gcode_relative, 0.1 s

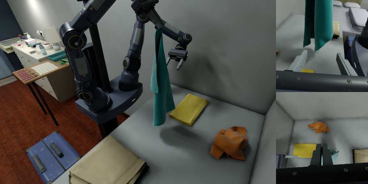R 445 -2 1467, 62 13 -77, 11 -99 -8, 3. L 396 209 1180, 9 -88 -47, -99 -10 0, 70. Base. Camera 798 -542 1600, -56 59 -58, 76 64 -8

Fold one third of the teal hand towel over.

T1 G91 G1 X1.4 Y1.8 Z-0.4 A2.0 B0.3 C-1.7 S5.9
